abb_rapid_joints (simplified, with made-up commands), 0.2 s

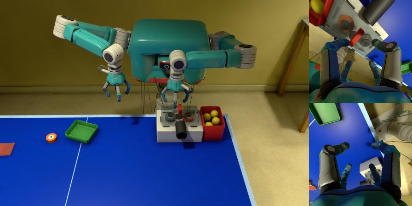R joints 118 73 -97 119 -65 80 137, 395 -233 972, 0 -1 -100, -30 95 -1, 70, tips 0 -42 123, 41 0 123, 0 42 123, -42 0 123. L joints 107 37 -75 98 -73 89 84, 413 38 962, 1 -1 -100, 100 0 1, 70, tips 0 42 124, 41 0 123, 0 -41 123, -41 0 123. Torso joints 337. Base. Camera 1377 6 1773, -75 -5 -65, -7 100 0
T_ROB_R: MoveAbsJ [118.0,72.7,-96.6,118.8,-64.8,79.8,136.7], v10, fine, tool0;
T_ROB_R: g_MoveTo 70.0;
T_ROB_R: Set_thumb [0.0,-41.6,123.3];
T_ROB_R: Set_index [41.4,0.0,123.3];
T_ROB_R: Set_middle [0.0,41.8,123.2];
T_ROB_R: Set_ring [-41.7,0.0,123.2];
T_ROB_L: MoveAbsJ [106.9,37.1,-75.4,98.5,-73.1,89.1,84.0], v10, fine, tool0;
T_ROB_L: g_MoveTo 70.1;
T_ROB_L: Set_thumb [0.0,42.2,123.6];
T_ROB_L: Set_index [41.3,0.0,123.2];
T_ROB_L: Set_middle [0.0,-41.4,123.2];
T_ROB_L: Set_ring [-41.4,0.0,123.2];
Set_torso [336.9];
Set_base [0.0,0.0,0.0];

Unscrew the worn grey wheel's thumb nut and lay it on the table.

T_ROB_R: MoveAbsJ [119.5,72.7,-98.4,118.7,-64.2,79.0,136.3], v40, fine, tool0;
T_ROB_R: g_MoveTo 69.9;
T_ROB_R: Set_thumb [0.0,-41.5,123.3];
T_ROB_R: Set_index [41.3,0.0,123.4];
T_ROB_R: Set_middle [0.0,41.3,123.4];
T_ROB_R: Set_ring [-41.2,0.0,123.4];
T_ROB_L: MoveAbsJ [106.9,37.1,-75.4,98.4,-73.1,89.2,84.0], v10, fine, tool0;
T_ROB_L: g_MoveTo 70.7;
T_ROB_L: Set_thumb [0.0,42.0,123.6];
T_ROB_L: Set_index [41.7,0.0,123.5];
T_ROB_L: Set_middle [0.0,-41.7,123.5];
T_ROB_L: Set_ring [-41.7,0.0,123.5];
Set_base [-0.1,0.0,0.0];
